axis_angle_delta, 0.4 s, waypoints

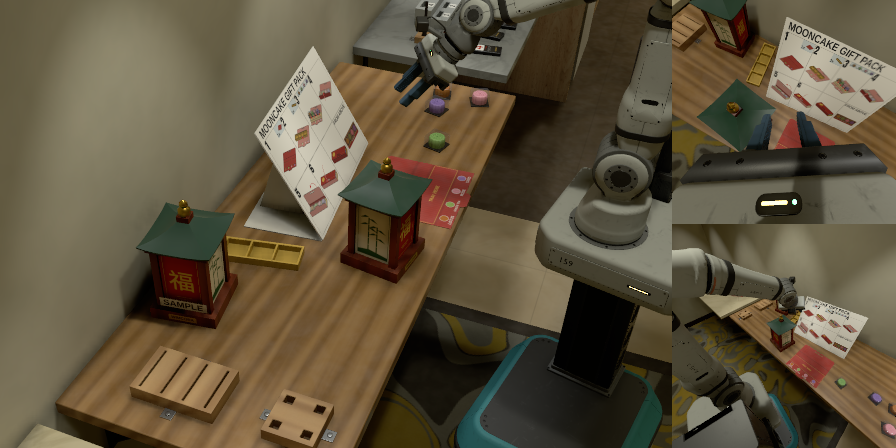R 200 -441 353, 33 -54 -78, -69 -70 18, 36. Base. Camera 1570 300 1242, -65 -43 -62, -56 83 1

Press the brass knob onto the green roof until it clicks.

done
